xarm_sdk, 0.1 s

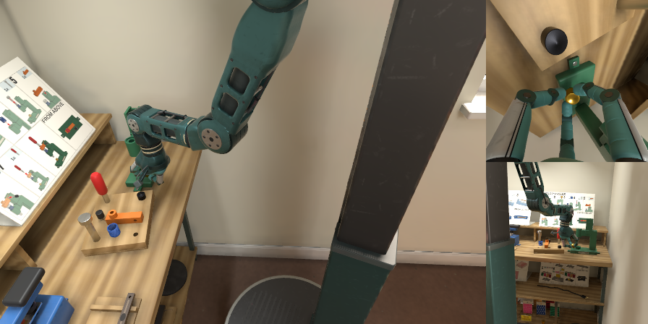R 535 -60 877, 50 -17 -85, 78 -32 53, 19, tips 0 -11 148, 18 10 151, -19 11 152. Base. Camera -69 479 1543, 33 -69 -65, -91 -41 -4
arm.set_servo_cartesian([534.6, -60.5, 877.0, 147.9, -1.4, 68.7])
arm.set_gripper_position(106)
arm.move_thumb(0.0, -10.9, 147.9)
arm.move_index(17.6, 10.2, 151.4)
arm.move_middle(-18.5, 10.7, 151.8)
base.move(0.0, 0.0, 0.0)

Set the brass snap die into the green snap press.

arm.set_servo_cartesian([539.9, -64.2, 874.1, 147.0, -0.4, 69.8])
arm.set_gripper_position(23)
arm.move_index(6.1, 4.0, 145.9)
arm.move_middle(-6.6, 3.3, 146.1)
